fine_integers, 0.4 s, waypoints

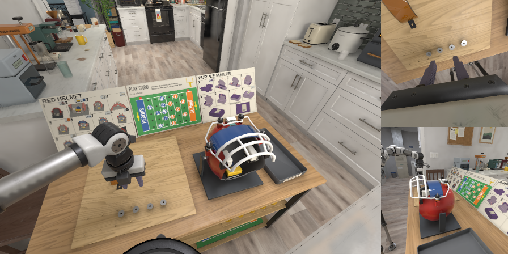R 569 26 194, 0 0 -100, -25 -97 0, 40. Base. Head -25 43. Camera 245 -36 704, 66 -31 -68, -43 -90 0
56899,2606,19387,-31134,4004,-36,4047,0,0,0,-4428,7507

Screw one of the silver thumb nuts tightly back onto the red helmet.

56696,10427,11435,-31345,-818,-68,4047,-4,-5,0,-4456,7504
